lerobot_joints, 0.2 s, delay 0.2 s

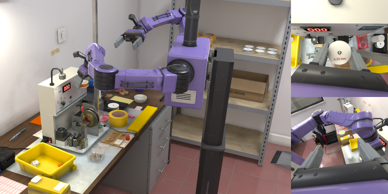R joints 158 70 44 143 -22 -21 154, 363 -32 528, 26 92 -30, 95 -30 -10, 94. L joints 94 28 88 97 49 83 27, 574 13 321, 42 -20 -88, -37 -93 3, 56. Torso joints 796. Base. Camera -54 1572 1007, 17 -89 -41, -98 -20 4
{"right_j1.pos": 157.7, "right_j2.pos": 69.7, "right_j3.pos": 44.5, "right_j4.pos": 142.6, "right_j5.pos": -21.5, "right_j6.pos": -20.6, "right_j7.pos": 153.6, "right_grip.pos": 100, "left_j1.pos": 93.5, "left_j2.pos": 28.0, "left_j3.pos": 88.3, "left_j4.pos": 97.2, "left_j5.pos": 49.0, "left_j6.pos": 82.8, "left_j7.pos": 27.5, "left_grip.pos": 60, "t1.pos": 795.6, "forward.pos": 0.0, "left.pos": 0.0, "turn_left.pos": 0.0}

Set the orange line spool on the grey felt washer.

{"right_j1.pos": 157.6, "right_j2.pos": 69.8, "right_j3.pos": 44.5, "right_j4.pos": 142.6, "right_j5.pos": -21.5, "right_j6.pos": -20.7, "right_j7.pos": 153.5, "right_grip.pos": 100, "left_j1.pos": 99.4, "left_j2.pos": 19.9, "left_j3.pos": 92.0, "left_j4.pos": 76.9, "left_j5.pos": 55.9, "left_j6.pos": 86.5, "left_j7.pos": 12.7, "left_grip.pos": 49, "t1.pos": 795.5, "forward.pos": 0.1, "left.pos": 0.0, "turn_left.pos": 0.0}
